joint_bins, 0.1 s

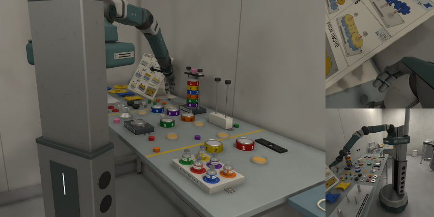R joints -8 86 48 5 7, 801 124 70, 6 9 -99, 100 4 6, 29, tips 15 25 124, 24 69 125, 7 69 126. Torso joints 867. Base. Camera -742 -731 444, 83 48 -27, 51 -86 1

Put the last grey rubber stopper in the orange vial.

128 127 129 128 128 78 128 128 128 128 128 128 128 128 128 124 128 128 128
